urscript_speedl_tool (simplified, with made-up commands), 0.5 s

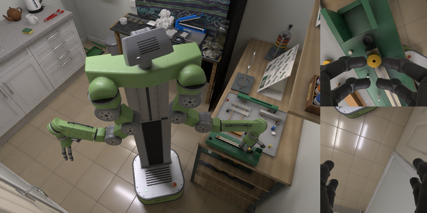R -593 1197 617, 0 100 0, -14 0 -99, 126, tips 18 -74 147, 18 74 147, -18 74 147, -18 -74 147. L 516 1261 639, 0 100 0, -81 0 -58, 20, tips 18 19 130, 18 -18 130, -18 -12 128, -18 12 128. Base. Camera 1341, -3 79 62, 100 4 0

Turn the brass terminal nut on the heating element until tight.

right: speedl(in_tool([0.000, 0.000, 0.000, 0.00, 0.00, 0.00]), a=5)
right: rq_move(0)
right: set_thumb([0.000, 0.000, 0.000])
right: set_index([0.000, 0.000, 0.000])
right: set_middle([0.000, 0.000, 0.000])
right: set_ring([0.000, 0.000, 0.000])
left: speedl(in_tool([0.012, 0.027, 0.001, 0.00, 0.00, -1.66]), a=5)
left: rq_move(209)
left: set_thumb([0.000, 0.002, 0.002])
left: set_index([0.000, 0.000, 0.000])
left: set_middle([0.000, -0.011, 0.003])
left: set_ring([0.000, 0.011, 0.003])
set_base([0.000, 0.000, 0.000])
